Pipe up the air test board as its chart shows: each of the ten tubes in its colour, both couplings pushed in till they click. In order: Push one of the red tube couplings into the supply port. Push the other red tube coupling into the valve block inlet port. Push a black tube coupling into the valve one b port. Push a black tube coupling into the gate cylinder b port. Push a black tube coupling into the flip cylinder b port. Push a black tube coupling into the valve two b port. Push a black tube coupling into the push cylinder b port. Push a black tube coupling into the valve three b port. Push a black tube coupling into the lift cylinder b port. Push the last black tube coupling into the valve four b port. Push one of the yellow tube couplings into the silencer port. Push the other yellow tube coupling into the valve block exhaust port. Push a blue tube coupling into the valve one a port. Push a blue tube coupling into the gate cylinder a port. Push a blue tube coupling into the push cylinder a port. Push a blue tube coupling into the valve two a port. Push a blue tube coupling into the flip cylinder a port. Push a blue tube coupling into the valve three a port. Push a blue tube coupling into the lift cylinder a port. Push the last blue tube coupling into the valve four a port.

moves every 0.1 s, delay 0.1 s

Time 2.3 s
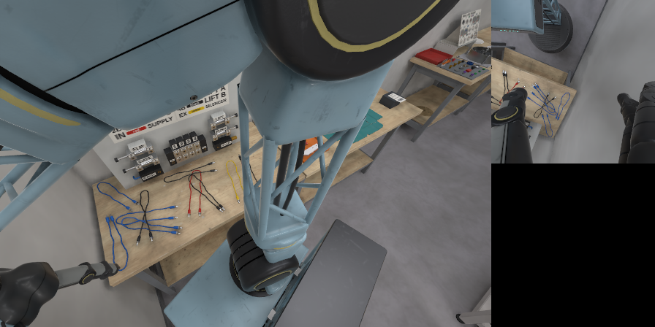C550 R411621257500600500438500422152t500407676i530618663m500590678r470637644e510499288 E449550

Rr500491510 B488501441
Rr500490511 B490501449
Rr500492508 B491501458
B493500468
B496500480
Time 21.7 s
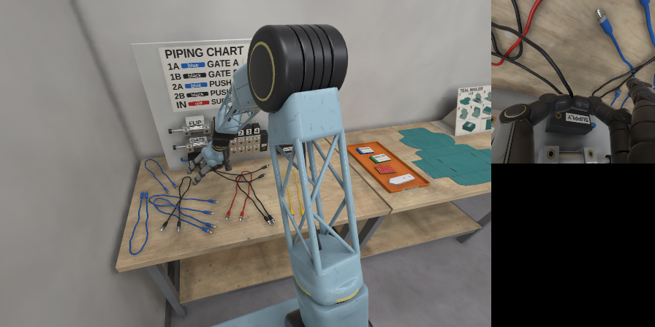C539 R459659429473593525419491442000t500487659i530595676m500507662r470594677e516521330 E484540

Rt500510494i500498501r500498500
Rr500501499
Rr500502499
Ri500501499
hold
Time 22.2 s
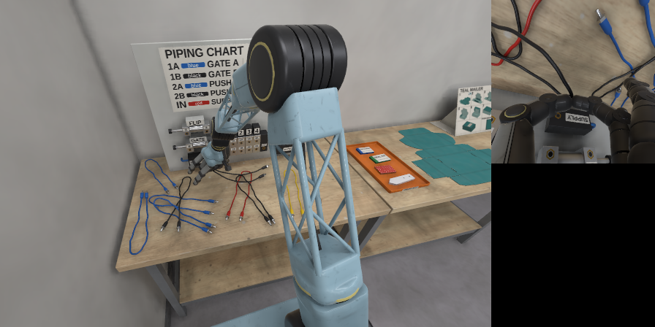C539 R459659429473593525419491442000t500487659i530593677m500507662r470594677e516521331 E484540

hold
hold
hold
R502497500
R505494500499500499500
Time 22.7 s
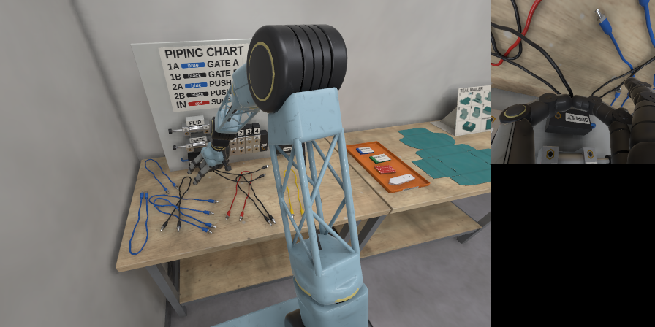C539 R459658429473593525419492442000t500487659i530594676m500507662r470594677e517521330 E484540

R509490500498500499500
R511487501498500498500
R516482501498500497500
R519478501497500497500t500511493m500482488
R524473502496500497500
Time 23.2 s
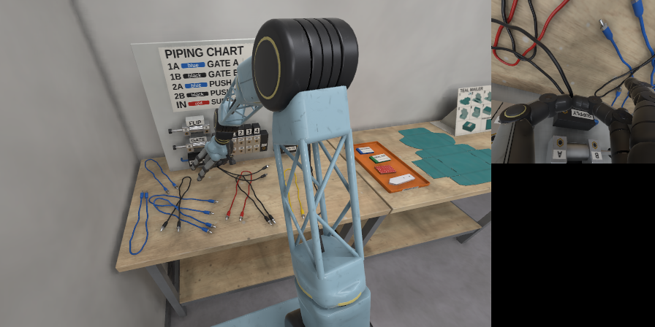C539 R466650429476595521419493442000t500487659i530594676m500507662r470594677e519519326 E484540

R528470503495500496500t500512492m500480486r500501500
R532465503495500495500t500514491m500477484
R535462503495501495500t500516489m500475481
R537461504494502495500t500517488m500473479
R538462505494503495500t500519487m500471477
